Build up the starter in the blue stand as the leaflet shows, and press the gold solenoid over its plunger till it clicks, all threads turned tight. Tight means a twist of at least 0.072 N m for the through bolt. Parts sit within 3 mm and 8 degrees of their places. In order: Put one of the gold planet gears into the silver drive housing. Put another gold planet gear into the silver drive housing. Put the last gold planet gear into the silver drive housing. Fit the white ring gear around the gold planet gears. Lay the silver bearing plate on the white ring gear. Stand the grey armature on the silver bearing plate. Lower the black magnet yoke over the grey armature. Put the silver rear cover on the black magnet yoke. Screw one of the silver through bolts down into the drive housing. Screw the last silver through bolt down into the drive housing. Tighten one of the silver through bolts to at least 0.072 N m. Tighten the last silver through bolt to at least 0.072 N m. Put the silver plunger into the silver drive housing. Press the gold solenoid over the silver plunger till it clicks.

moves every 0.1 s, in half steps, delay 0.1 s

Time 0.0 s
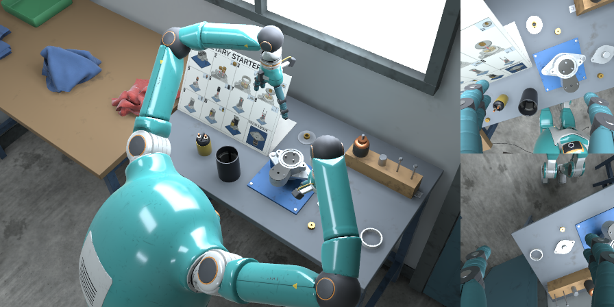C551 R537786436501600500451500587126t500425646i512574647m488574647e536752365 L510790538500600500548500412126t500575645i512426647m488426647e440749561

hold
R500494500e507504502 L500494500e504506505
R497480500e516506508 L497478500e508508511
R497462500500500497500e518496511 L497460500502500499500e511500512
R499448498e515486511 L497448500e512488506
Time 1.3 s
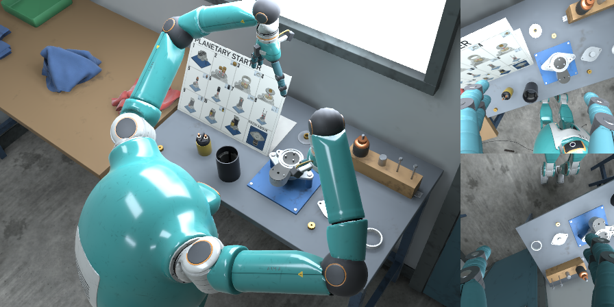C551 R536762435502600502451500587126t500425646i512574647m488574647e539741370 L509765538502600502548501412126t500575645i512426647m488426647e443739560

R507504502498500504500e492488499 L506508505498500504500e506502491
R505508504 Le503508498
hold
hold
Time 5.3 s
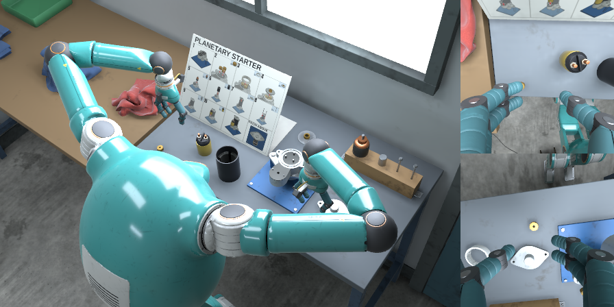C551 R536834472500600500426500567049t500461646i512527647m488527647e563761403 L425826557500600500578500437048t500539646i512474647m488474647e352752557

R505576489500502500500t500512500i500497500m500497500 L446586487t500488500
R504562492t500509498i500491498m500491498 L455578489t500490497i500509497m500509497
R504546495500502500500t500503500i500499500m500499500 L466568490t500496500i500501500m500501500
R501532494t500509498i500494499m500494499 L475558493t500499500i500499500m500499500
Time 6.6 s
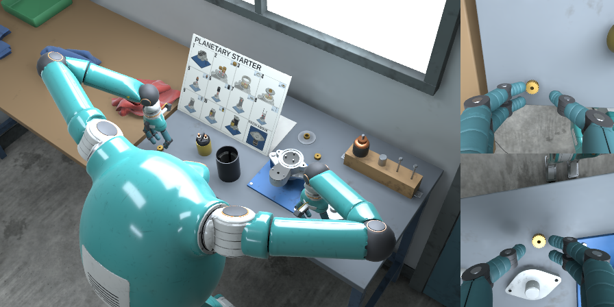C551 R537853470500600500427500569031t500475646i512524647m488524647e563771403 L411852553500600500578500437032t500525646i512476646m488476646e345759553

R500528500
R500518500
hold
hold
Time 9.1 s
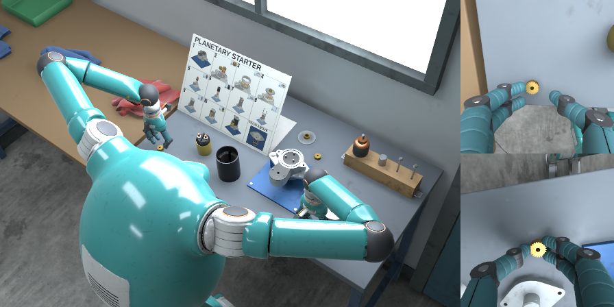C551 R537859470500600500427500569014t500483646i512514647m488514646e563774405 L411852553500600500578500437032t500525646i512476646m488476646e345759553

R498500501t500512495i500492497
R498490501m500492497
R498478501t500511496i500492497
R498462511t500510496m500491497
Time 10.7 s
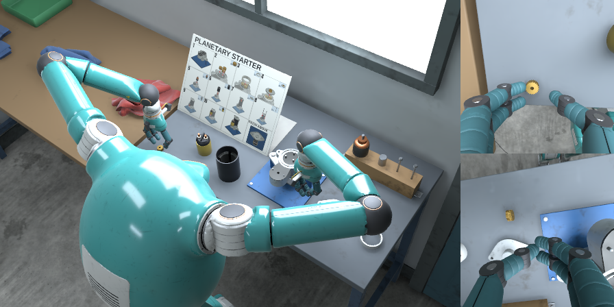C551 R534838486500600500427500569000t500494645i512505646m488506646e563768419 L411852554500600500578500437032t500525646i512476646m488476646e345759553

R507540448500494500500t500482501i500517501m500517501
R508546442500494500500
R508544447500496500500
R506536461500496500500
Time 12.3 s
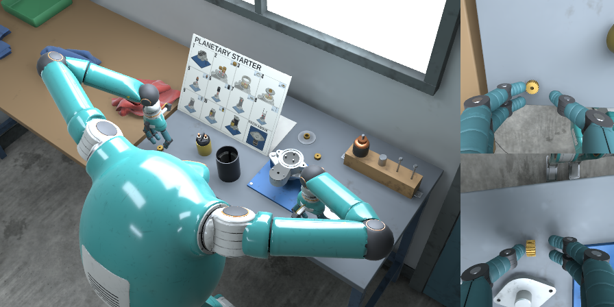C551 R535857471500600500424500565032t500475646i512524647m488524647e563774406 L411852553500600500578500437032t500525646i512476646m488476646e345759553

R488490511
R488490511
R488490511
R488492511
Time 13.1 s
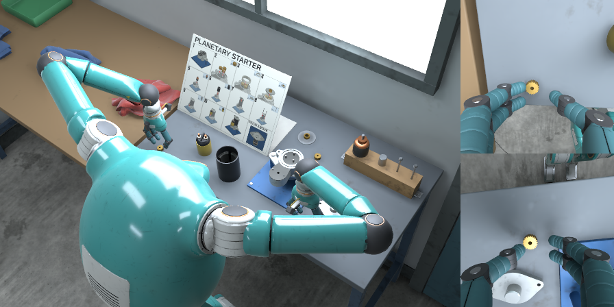C551 R532854474500600500424500565032t500475646i512524647m488524647e563775410 L411852554500600500578500437032t500525646i512476646m488476646e345759553

R513492491
hold
R500500500
hold
R500502500
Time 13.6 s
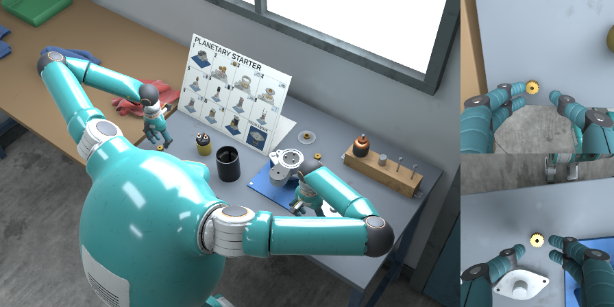C551 R533852472500600500424500565032t500475646i512524647m488524647e563773407 L411852554500600500578500437032t500525646i512476646m488476646e345759553

R502506499500504500500
R500512497500510500500
R499522496500512500500
R499530496500510500500
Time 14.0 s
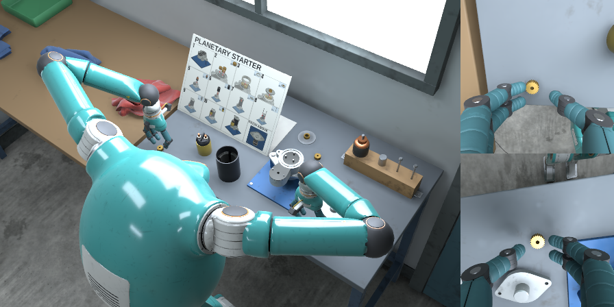C551 R534854472500600500427500569032t500475646i512524647m488524647e563773407 L411852553500600500578500437032t500525646i512476646m488476646e345759553

R500528497499506498500
R500520500
R500510500
hold
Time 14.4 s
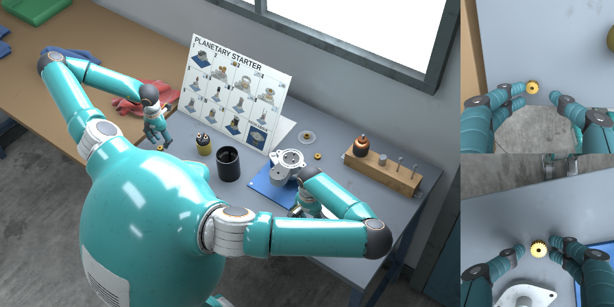C551 R534859472500600500430500571032t500475646i512523647m488523647e563777408 L411852553500600500578500437032t500525646i512476646m488476646e345759553

Ri500501500
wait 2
Ri500501500
R500500500t500505500i500496500m500496500
Ri500495500m500495500
Rt500505500i500495500m500495500
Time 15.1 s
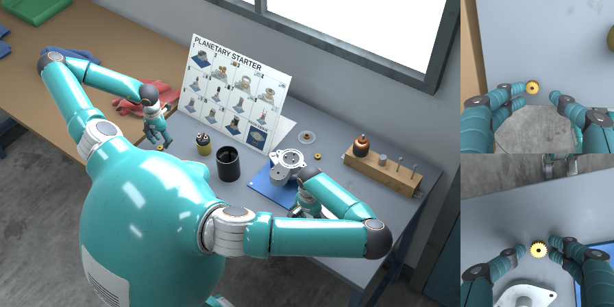C551 R534859472500600500430500571029t500477646i512522647m488523647e563777407 L411852553500600500578500437032t500525646i512476646m488476646e345759553

Rt500505500i500495500m500495500
Rt500505500i500495500m500495500
Rt500505500i500495500m500495500
Rt500505500i500495500m500495500
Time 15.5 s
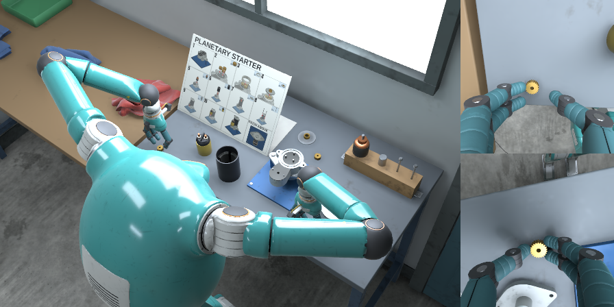C551 R534859472500600500430501571017t500483646i512516647m488517647e563777408 L411852553500600500578500437032t500525646i512476646m488476646e345759553

Rt500501500i500495500m500499500
Rt500504498i500498499m500497499
Rt500508497i500495498m500494498
Rt500512495i500493497m500492497
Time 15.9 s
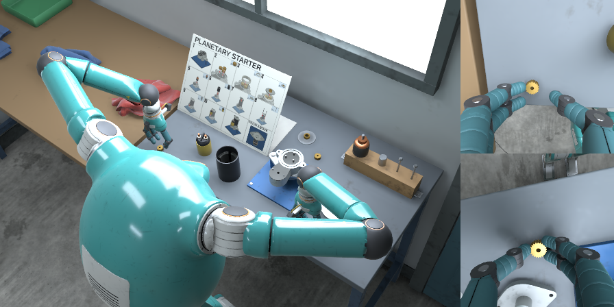C551 R534859472500600500430501571015t500483646i512514647m488516647e563777408 L411852553500600500578500437032t500525646i512476646m488476646e345759553

Ri500492497m500491497
Rt500511496i500491497
Rm500490497
hold
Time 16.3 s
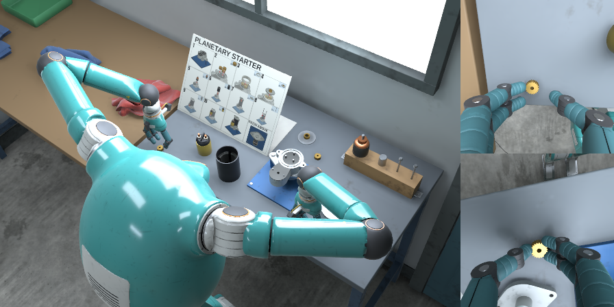C551 R534859472500600500430501571013t500485645i512514647m488516647e563777408 L411852553500600500578500437032t500525646i512476646m488476646e345759553

hold
R500490500e501486502
R500476503
R497462517
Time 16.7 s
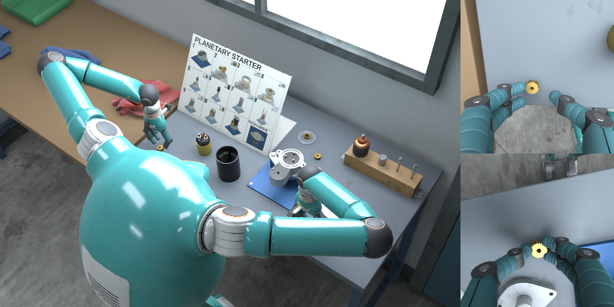C551 R534858472501600500430501571012t500485645i512513647m488515647e563776408 L411852553500600500578500437032t500525646i512476646m488476646e345759553

R495452531
R494440549
R492432563
R489428573500498500500
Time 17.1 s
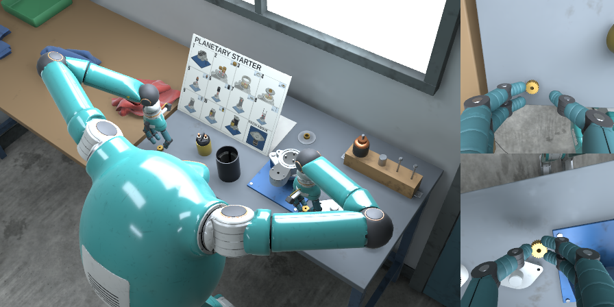C551 R533846480501600500430501571012t500485645i512513647m488515647e564772412 L411852553500600500578500437032t500525646i512476646m488476646e345759553

R488430578
R487432581501498502500
R487436581
R487442584500498500500
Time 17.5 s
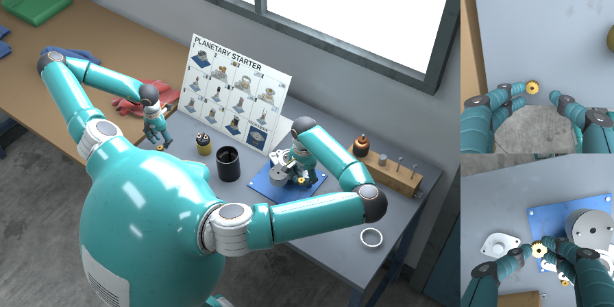C551 R530831496500600500429500570012t500485645i512513647m488515647e562768427 L411852554500600500578500437032t500525646i512476646m488476646e345759553

R487450584
R488462578500498500500e473482572
R489476570
R491498559
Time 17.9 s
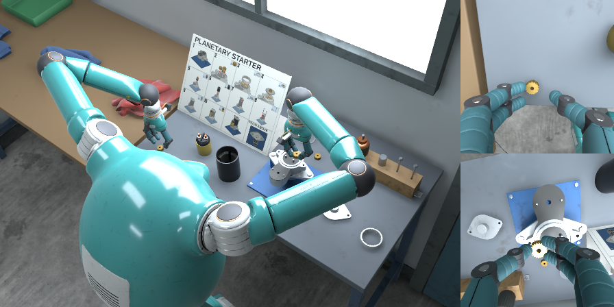C551 R527821514500600499428500569012t500485645i512513647m488515647e558765443 L411852554500600500578500437032t500525646i512476646m488476646e345759553

R493520545
R497526527502498499500
R500524510
R500514503
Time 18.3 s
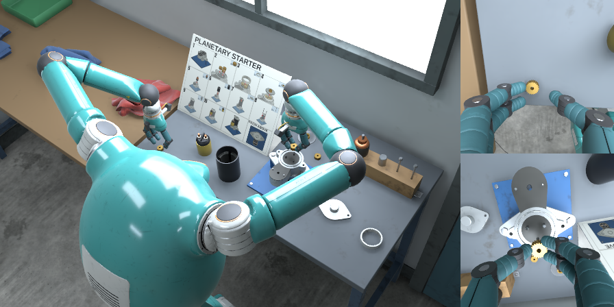C551 R526825522500600500427500569012t500485645i512513647m488515647e553766452 L411852554500600500578500437032t500525646i512476646m488476646e345759553

hold
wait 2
R502502499
R503504498
R503506498
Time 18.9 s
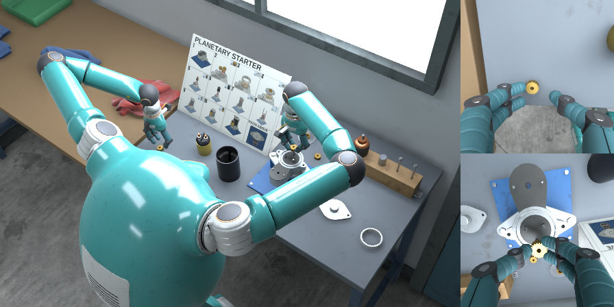C551 R526826522500600500427500569012t500485645i512513647m488515647e553767452 L411852554500600500578500437032t500525646i512476646m488476646e345759553

R502506496
R500506497
R500508500
R500510500
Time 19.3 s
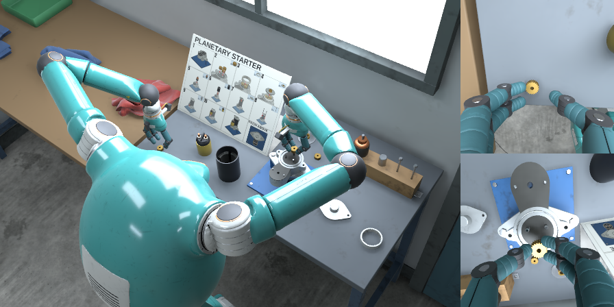C551 R526827522500600500427500569012t500485645i512513647m488515647e554768452 L411852553500600500578500437032t500525646i512476646m488476646e345759553

R500510500
R500508500
R500510500
R500510500
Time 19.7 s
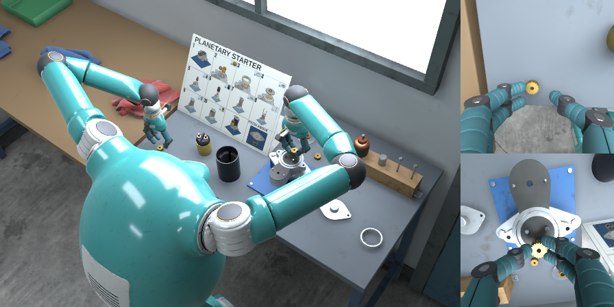C551 R526829522500600500427500569012t500485645i512513647m488515647e554769452 L411852553500600500578500437032t500525646i512476646m488476646e345759553

R500512500
R500510500
R500508500
hold
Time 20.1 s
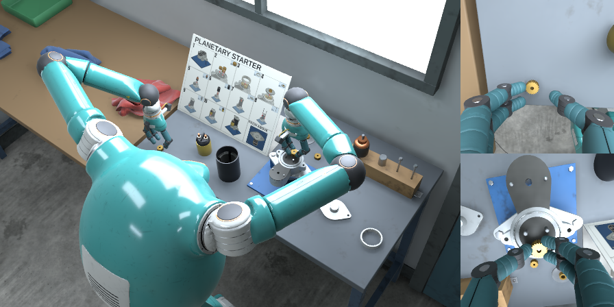C551 R526832522500600500427500569012t500485645i512513647m488515647e554770452 L411852554500600500578500437032t500525646i512476646m488476646e345759553

hold
Rt500508497i500494498m500493497
Rt500503499i500498499m500498499
Rt500499500i500501500m500501500
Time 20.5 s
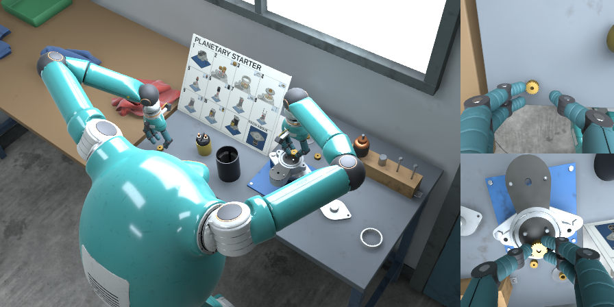C551 R526832522500600500427500568012t500485646i512513647m488515647e554770452 L411852553500600500578500437032t500525646i512476646m488476646e345759553

Rt500498500i500502500m500502501
Rt500497500i500503500m500504501
Rt500496500i500504500m500505501
Ri500504500m500506501
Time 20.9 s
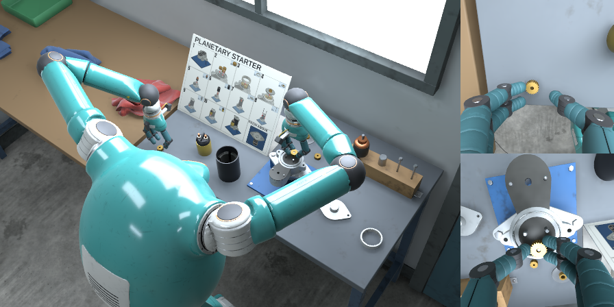C551 R526832522500600500427500569017t500482646i512516647m488516646e554771452 L411852553500600500578500437032t500525646i512476646m488476646e345759553

Rm500506501
Ri500501500m500506501
Rm500506501
R500500500m500506501
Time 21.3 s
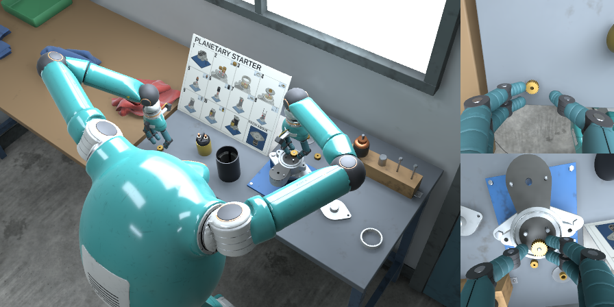C551 R526832522500600500427500569023t500479646i512519647m488519646e554771452 L411852553500600500578500437032t500525646i512476646m488476646e345759553

R500490500m500506501
R501476502t500497500i500504500m500509501
R509462509500496500500t500496500i500505500m500503500
R522460516500488500500m500500499
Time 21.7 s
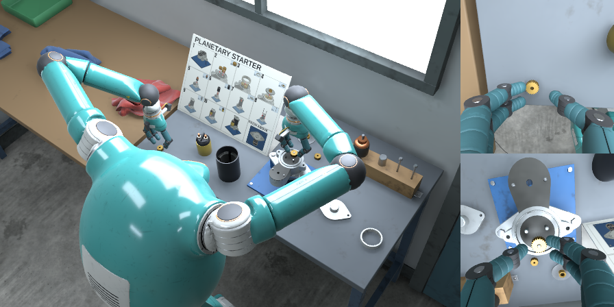C551 R527829522500600500427500568029t500478646i512521647m488526647e554769452 L411852554500600500578500437032t500525646i512476646m488476646e345759553

R542482534500480500500m500497500
R557514548498474501500m500498500
R565548552498466501500
R564566550502460499500e477530536
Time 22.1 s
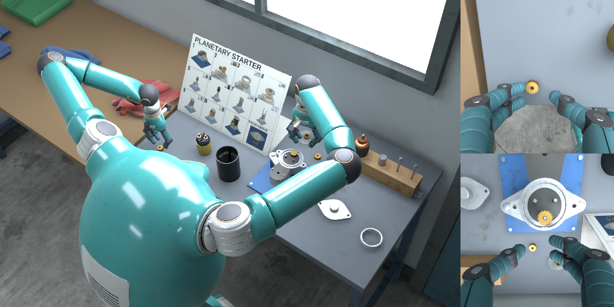C551 R537827530500600499417500556032t500475646i512524647m488525647e551768456 L411852553500600500578500437032t500525646i512476646m488476646e345759553

R552578541502460499500e475534533
R541578532502466499500
R528572522502474499500
R515562511502480499500
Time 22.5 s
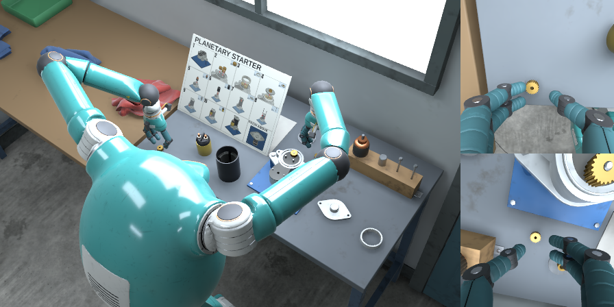C551 R547843538500600499405500532032t500475646i512524647m488525647e546776463 L411852553500600500578500437032t500525646i512476646m488476646e345759553

R506546505502488499500
R502534503502492499500
R501516502
R500506500500500500500
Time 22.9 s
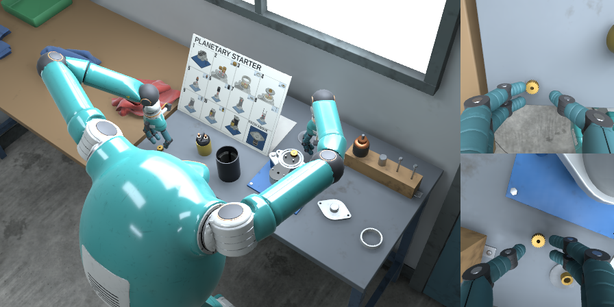C551 R549852539500600500403500523032t500475646i512524647m488525647e543782466 L411852553500600500578500437032t500525646i512476646m488476646e345759553

hold
hold
R500514500
R500528500
R499534498
